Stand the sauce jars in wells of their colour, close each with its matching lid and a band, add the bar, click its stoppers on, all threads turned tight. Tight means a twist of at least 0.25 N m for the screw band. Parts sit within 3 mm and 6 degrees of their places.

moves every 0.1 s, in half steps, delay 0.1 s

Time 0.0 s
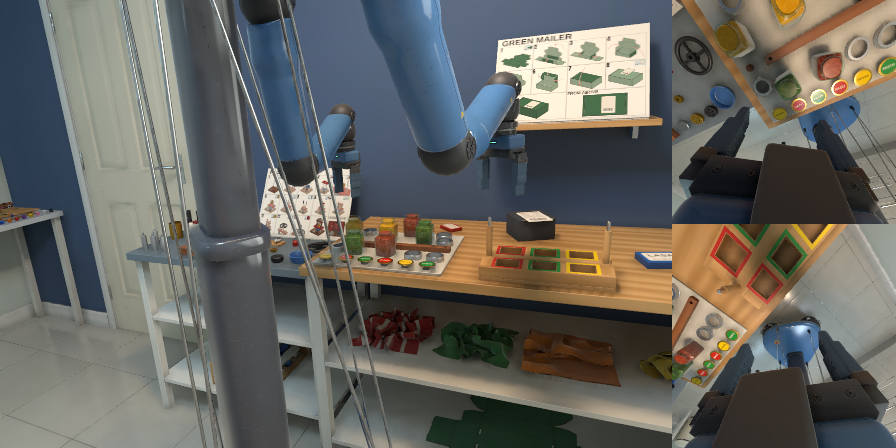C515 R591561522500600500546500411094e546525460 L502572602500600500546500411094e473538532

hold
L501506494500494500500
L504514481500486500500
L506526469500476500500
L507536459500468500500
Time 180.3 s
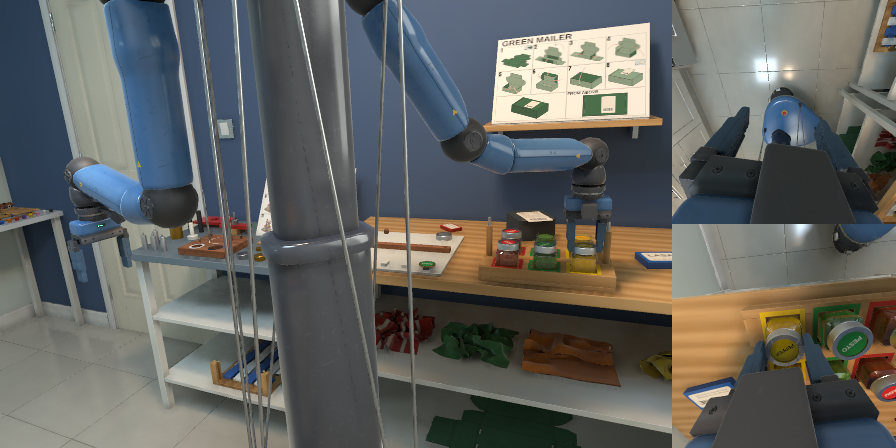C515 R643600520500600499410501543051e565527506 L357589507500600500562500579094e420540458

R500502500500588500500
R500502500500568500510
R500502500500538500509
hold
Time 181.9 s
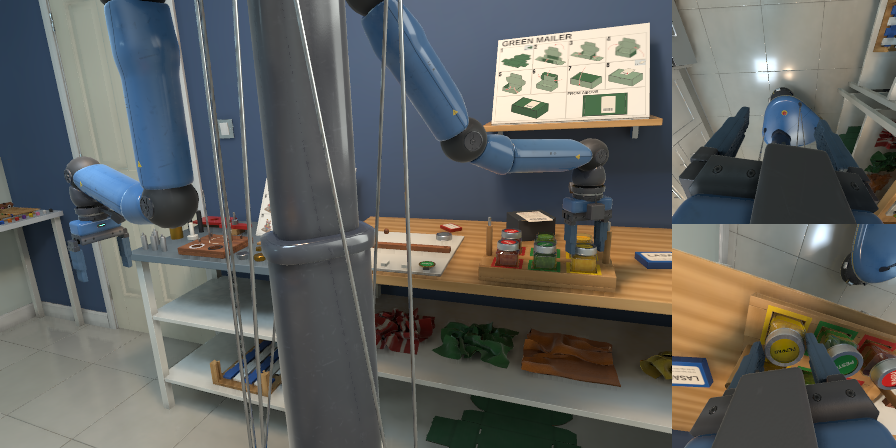C515 R643601520501600499402500478060e566526506 L358589507500600500562500579094e420540458

R500498500500408500500
R500500500500408500500
R500500500500408502500
R500500500500408502500
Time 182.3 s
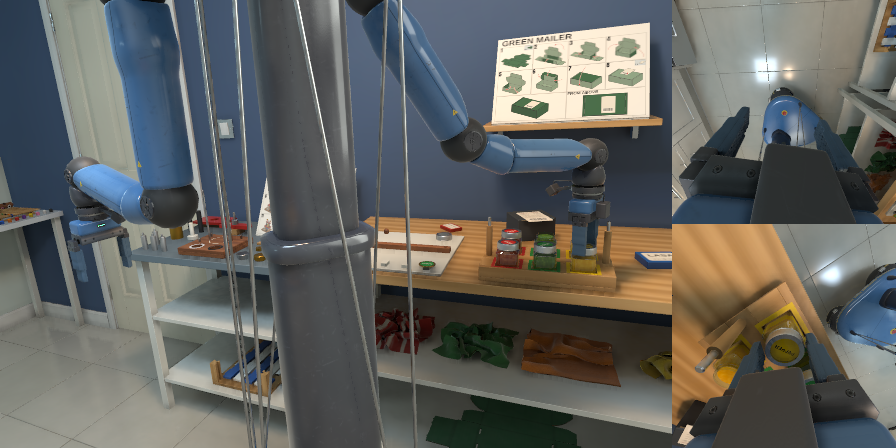C515 R643601520501600499434500425060e565527506 L358589507500600500562500579094e420540458

R500500500500414500500
R500500500500426500500
R500500500498456500500
hold
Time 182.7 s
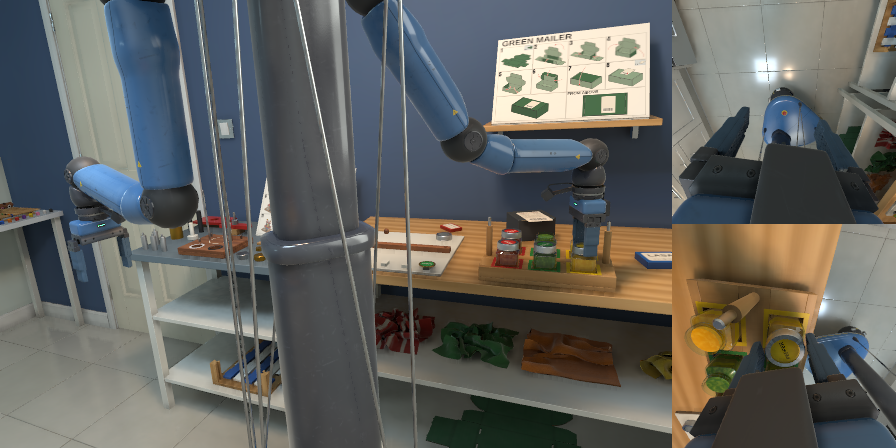C515 R643601520501600499496499400060e566526506 L358589507500600500562500579094e420540458

R500498500500498500500
R500498500500500500483
R500500500
hold
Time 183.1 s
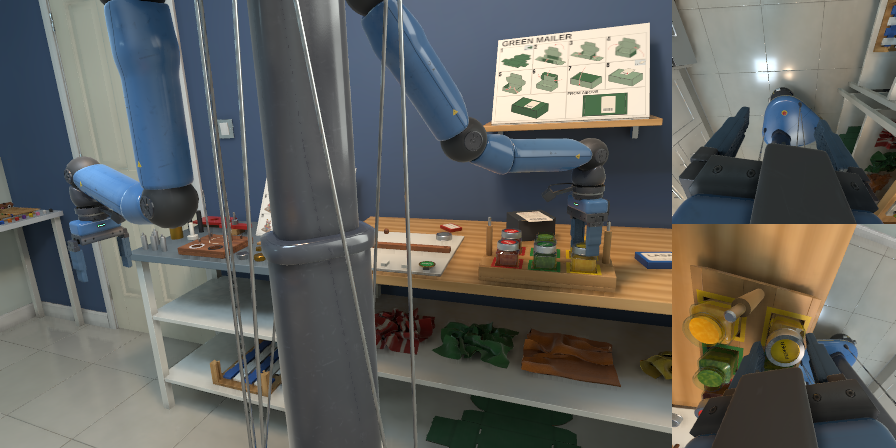C515 R643601520501600499499499400060e565526506 L358589507500600500562500579094e420540458

hold
hold
hold
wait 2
R500500500502528500500
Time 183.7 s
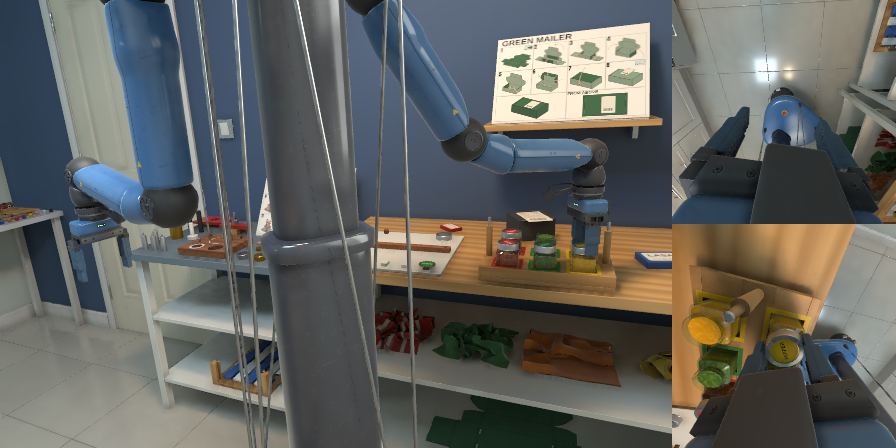C515 R643601520501600498499498400051e566526506 L358589507500600500562500579094e420540458

R500500500502558500500
R500500500500576500500
R500500500500588500500
R500500500500594498500
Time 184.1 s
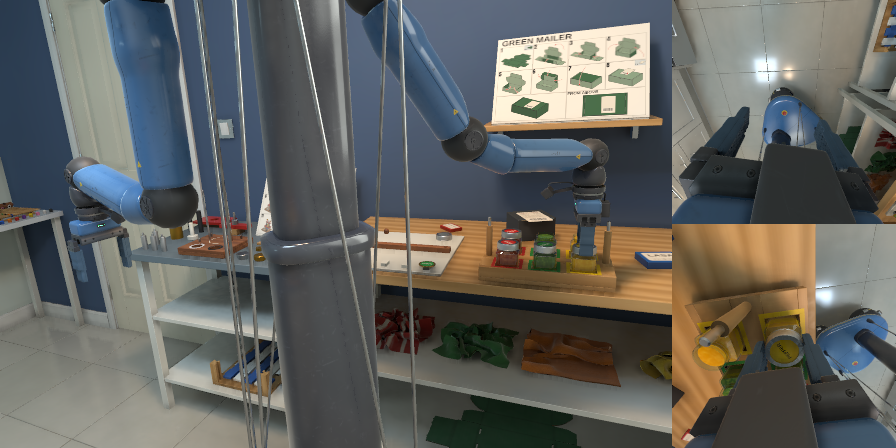C515 R643601520500600499454499411051e566526506 L358589507500600500562500579094e420540458

R500500500500594498500
R500500500502594498500
R500500500502594498500
R500500502500594498500
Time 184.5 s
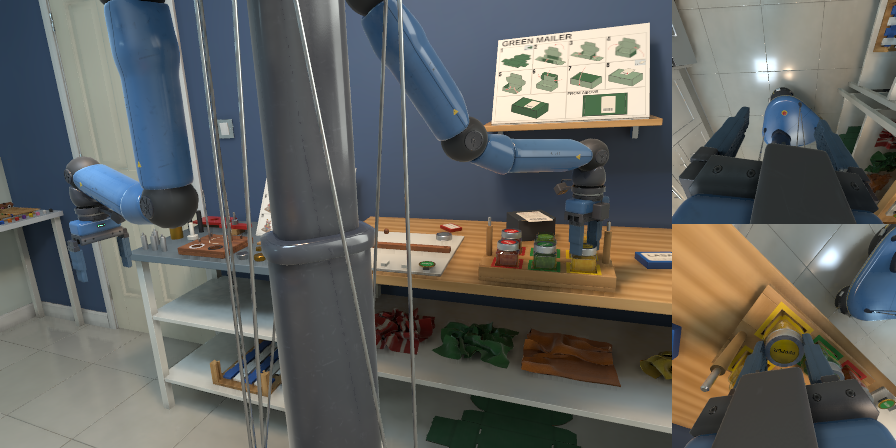C515 R643601520500600499407500464051e566526506 L358589507500600500562500579094e420540458

R500500502500592498500
R500500500502574498500
R502500500502552498500
R502500502500536498500
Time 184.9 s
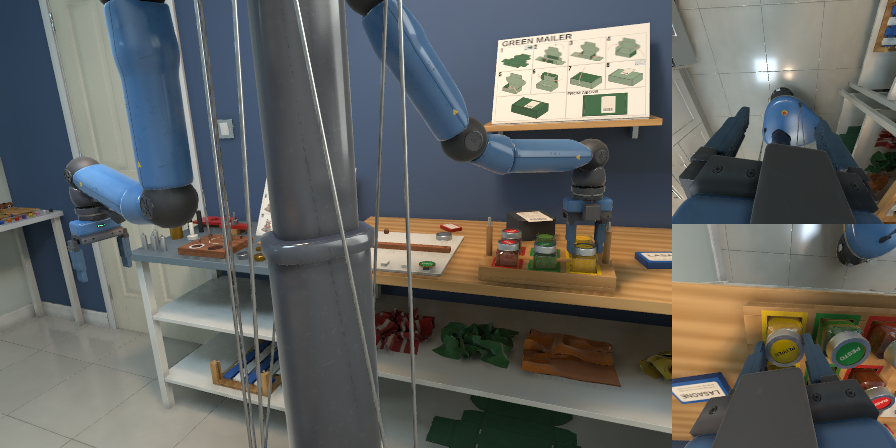C515 R643601520500600499404500528051e566526506 L358589507500600500562500579094e420540458

R500500502500526498500
R500500502500522498500
R502500502500520500500
R502500500500522500500
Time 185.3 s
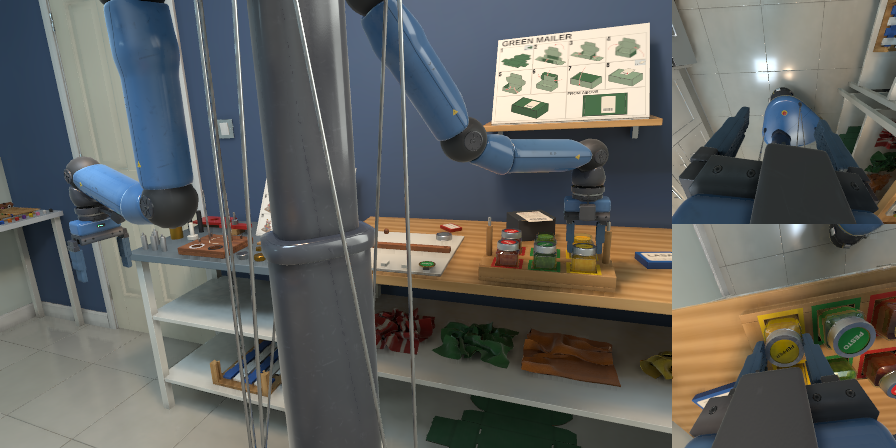C515 R642601520500600499410501544051e565526506 L357589507500600500562500579094e420540458

R500500500500522498500
R500500500500522498500
R500500500500522498500
R500500502500522498500
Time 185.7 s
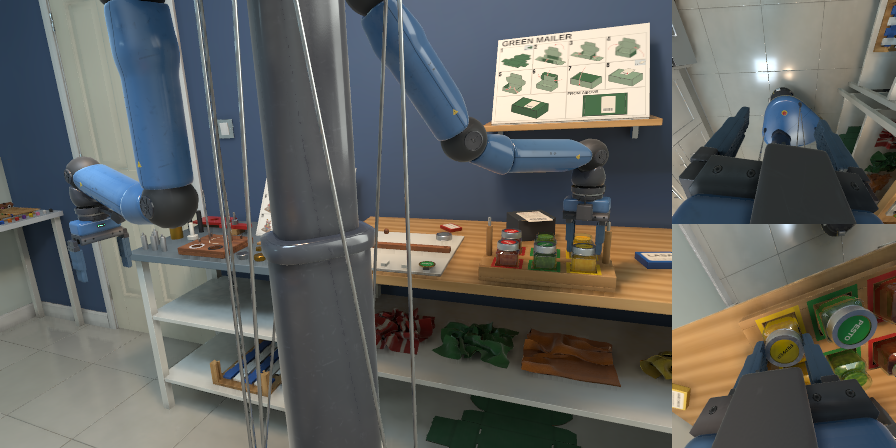C515 R642601520500600499420501559051e566526506 L357589507500600500562500579094e420540458

R500500502500522498500
R500500500500500500500
hold
hold
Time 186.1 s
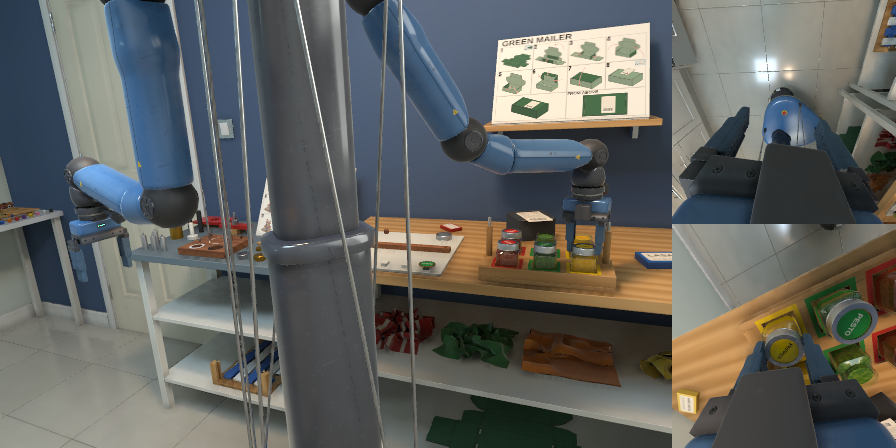C515 R643601520500600499422501562051e565526506 L358588507500600500562500579094e420540458

hold
hold
R498500500500498500510
R498500500500498500509
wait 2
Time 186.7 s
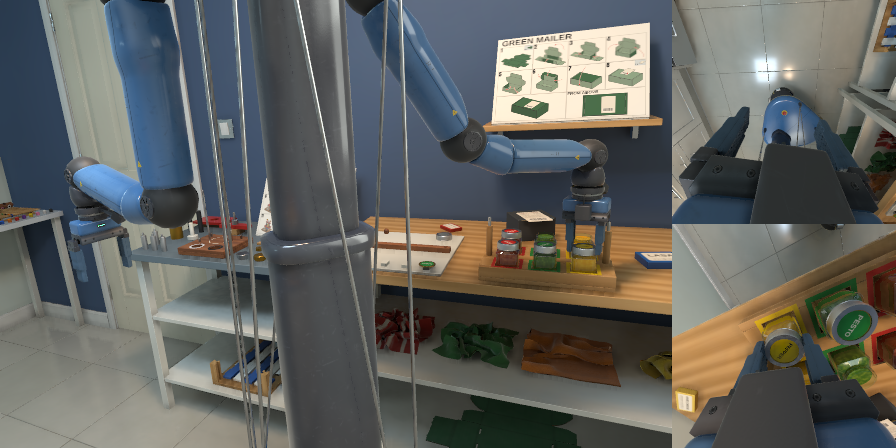C515 R643601520501600499421501562056e565527506 L358589507500600500562500579094e420540458

R500498500
R500484500
R496464500500498500500
R475452511498488500500
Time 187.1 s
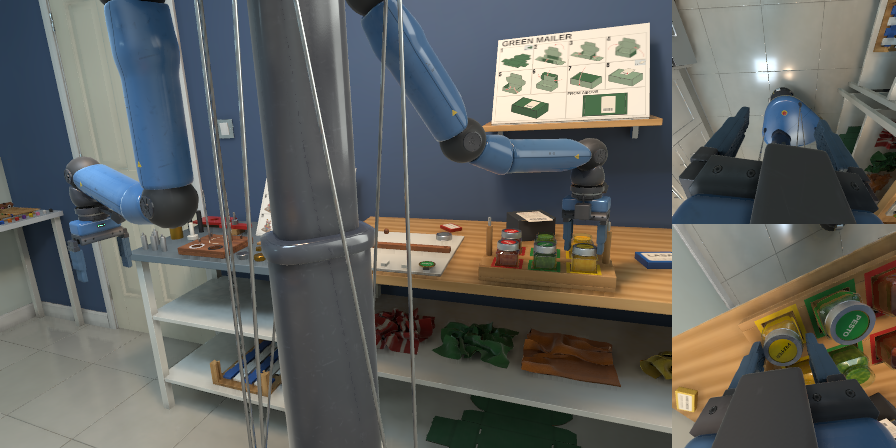C515 R642600520501600499421501562060e565527506 L358589507500600500562500579094e420540458

R448448522496474498500
R425448533496464498500
R414452538496458498496
R408464539496456498500
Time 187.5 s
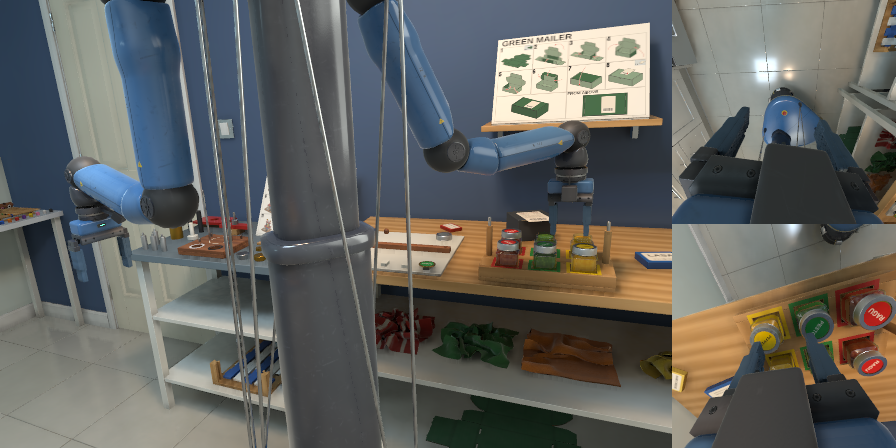C515 R632589525502600497412503547060e554532506 L358588507500600500562500579094e420540458

R404478541496456498500
R402490542494456499500
R402498544494456499500
R402506544494458501500
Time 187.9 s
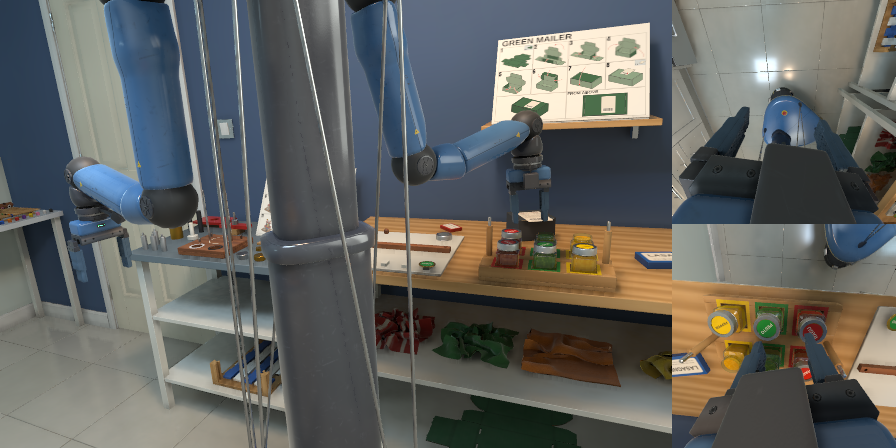C515 R611583534506600494401507515056e536538505 L357589507500600500562500579094e420540458

R402514544494458501500
R404524541494456501500
R406534539494456501500
R410542539494458501500
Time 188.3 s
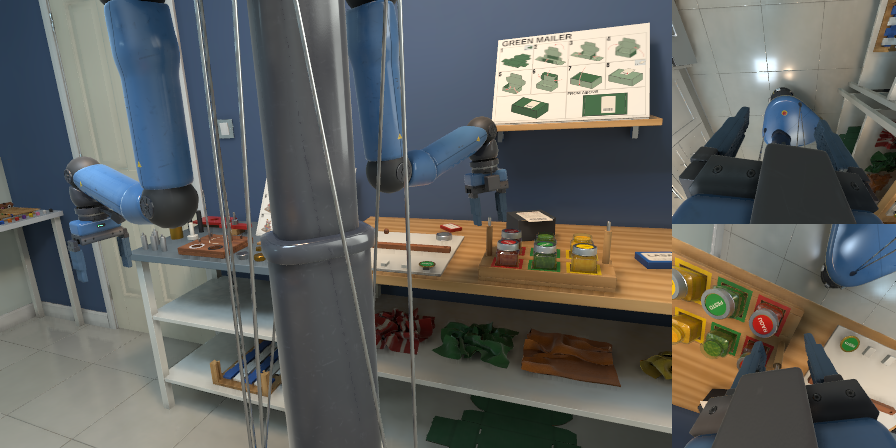C515 R590586543509599491402507481056e522539499 L357589507500600500562500579094e420540458

R414550538492458501500
R414554538492458501500
R414554538492458501500
R416554536492458501500
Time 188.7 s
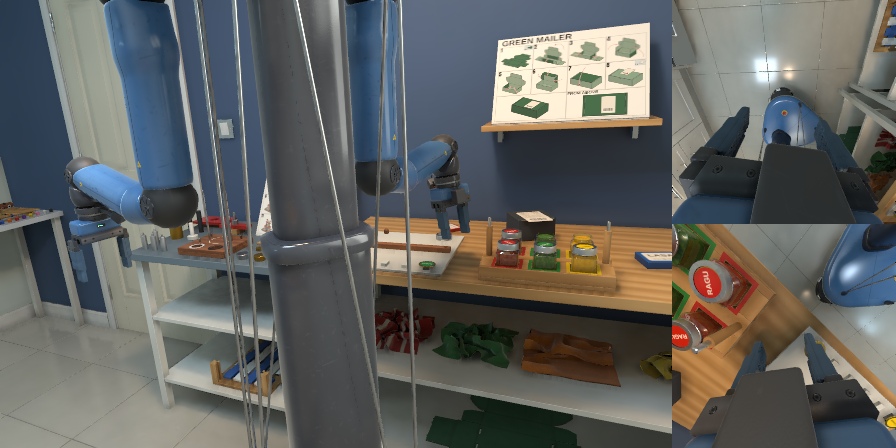C515 R568598553513598488416505447056e516539492 L358589507500600500562500579094e420540458

R417554534492460503500
R433544530494468503500
R454530521496478502500
R473516511498488502500
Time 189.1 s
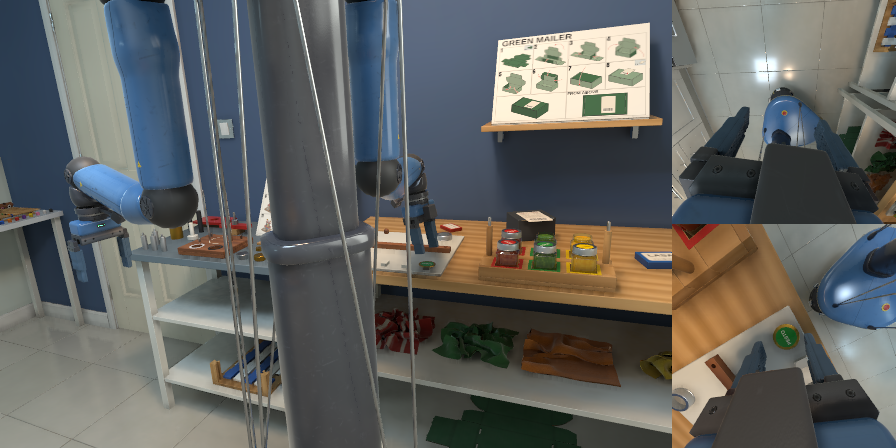C515 R553607559516598486432501427056e517539492 L357589507500600500562500579094e420540458

R491506505
R498500502500498502500
R500500500
hold
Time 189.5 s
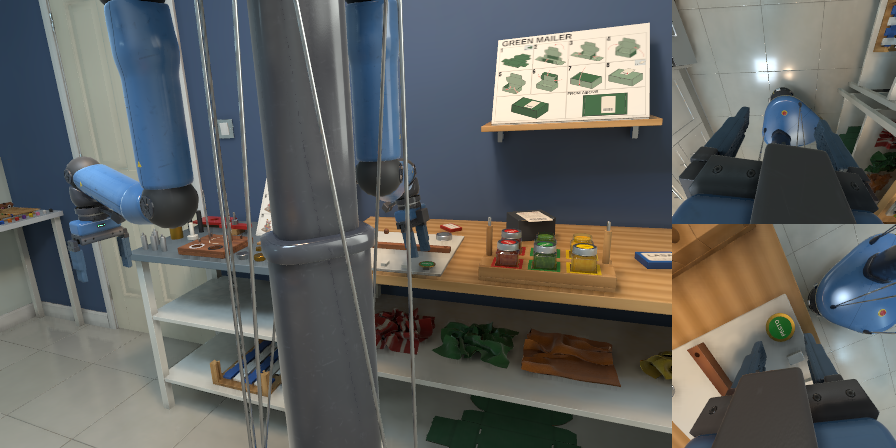C515 R550609561516598486436499423056e518539493 L358589507500600500562500579094e420540458

hold
hold
R508508497500502500500
R513518494
R515524492
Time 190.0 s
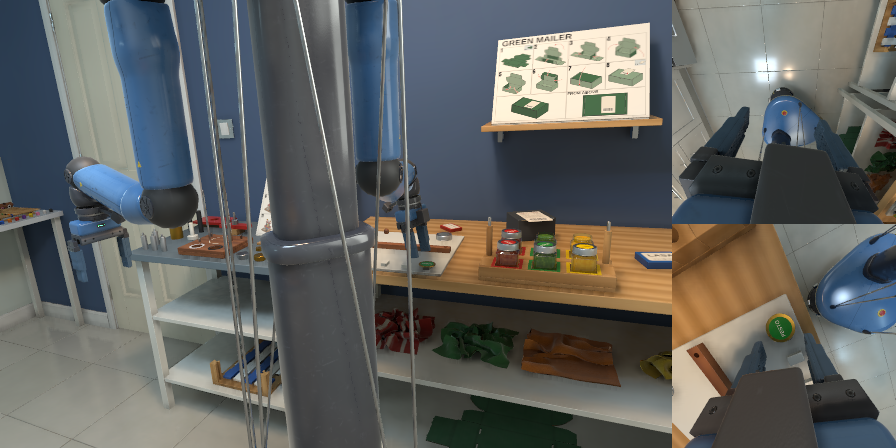C515 R551611560515598486436499424056e518539493 L357589507500600500562500579094e420540458

R517526490
R515524490502502498500
R509518493
R505510495500500500500
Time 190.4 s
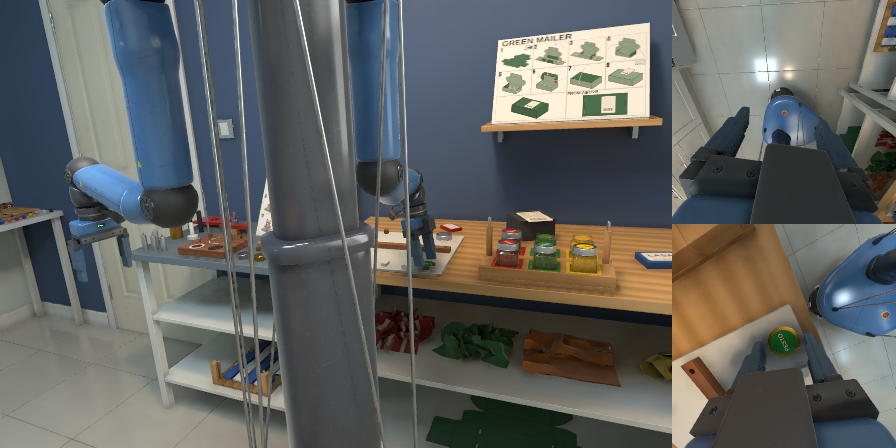C515 R554616558516598487435500424056e518539493 L358589507500600500562500579094e420540458

hold
hold
R500498500500500500486
hold
hold
